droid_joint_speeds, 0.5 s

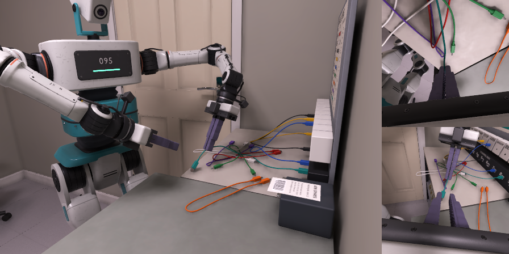R joints 106 29 -135 106 25 20 -121, 425 56 928, 0 87 -50, 100 0 0, 19. L joints 100 59 -115 101 117 -62 111, 433 214 877, -8 -43 -90, 98 -18 0, 3. Torso joints 352. Base. Camera 1013 -391 1193, -71 64 -27, 68 73 -4

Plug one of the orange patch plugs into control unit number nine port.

[0.00, 0.00, 0.00, 0.00, 0.00, 0.00, 0.00, 0.85, -0.15, 0.02, 0.00, -0.19, 0.02, 0.02, -0.23, 1.00, 0.000, 0.000, 0.000, 0.000]
